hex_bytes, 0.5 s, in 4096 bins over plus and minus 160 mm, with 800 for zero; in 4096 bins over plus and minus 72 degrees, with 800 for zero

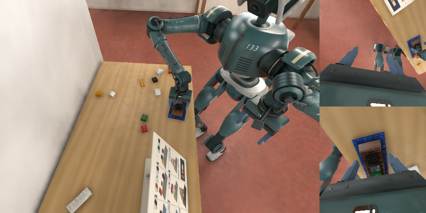R 117 765 597, 0 100 1, -97 0 23, 84. L 316 511 295, -1 100 0, -54 -1 84, 82. Base. Camera 815, 1 79 61, 100 -2 0

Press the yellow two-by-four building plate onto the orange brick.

6A2A3C6BB8058009213D2800800800800800800402800800800
